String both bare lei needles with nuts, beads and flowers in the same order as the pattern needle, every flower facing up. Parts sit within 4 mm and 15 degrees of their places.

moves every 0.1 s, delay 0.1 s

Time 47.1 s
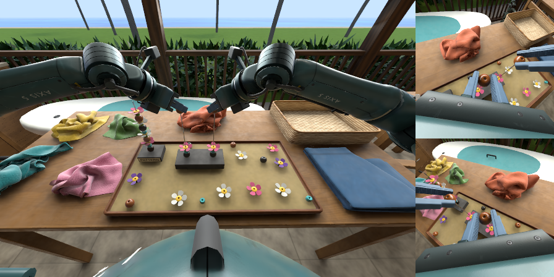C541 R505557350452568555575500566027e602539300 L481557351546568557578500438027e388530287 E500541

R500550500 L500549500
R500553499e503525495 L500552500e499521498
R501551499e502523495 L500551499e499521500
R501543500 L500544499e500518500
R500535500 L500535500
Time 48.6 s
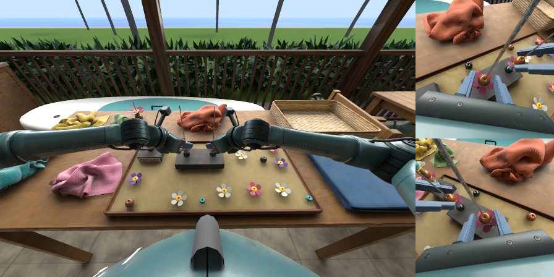C541 R506592350452568555575500566049e603556297 L481591351546568557578500437050e388545288 E500541

hold
hold
R501499500 L499499499
R503498497 L497497496
R507496493500501500500 L495493492500501500500
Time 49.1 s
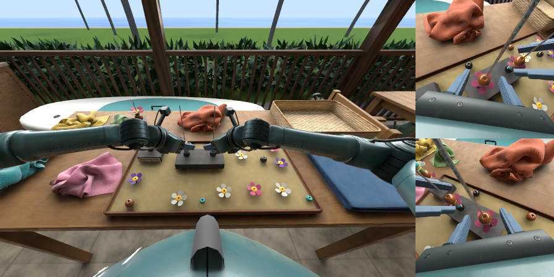C541 R506591350452568555575500566065e604555297 L480591350546568557578500438065e387544287 E500541

R514494490500503500500 L494491483500502500500
R521494489500505500500 L493491473500504500500
R530498494500508500500 L495498462500507500500
R537502502500511500500e520496482 L498506456500510500500e484500477
R539507511500513500500 L502514454500512500500e486503479
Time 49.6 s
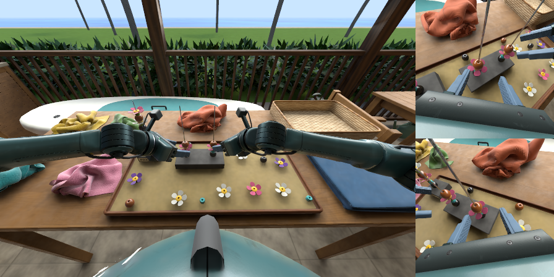C541 R519590347458568560582501557065e612554290 L478589335551568553572500430065e380543278 E500541

R536511516500513500500 L503517455500514500500e488504480
R534518517499512500500 L504520456500514500500e490506482
R531521516500511500500 L504521457500513500500e490506483
R525522511500509499500 L503520463500510500500
R516522506500507499500 L502518471499507500500
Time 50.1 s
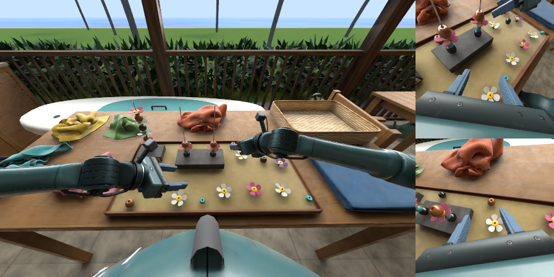C541 R535599354471568567592501539065e617557284 L479599312562568540554501416065e375547269 E500541

R509518503 L501515481
R503513501 L501511489500502500500
R501508500 L500507495
R500504500 L500504498
L500502500
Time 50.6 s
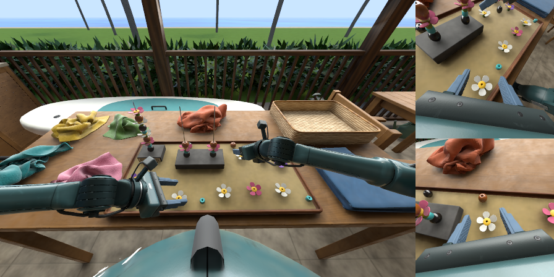C541 R538605355474568568593500536065e617559282 L480605307563568538551500414065e374550266 E500541

hold
hold
hold
R500510500500500501497 L500510500500500500497
R499519500500500501496 L500519500499500500496
R500522500 L500521500
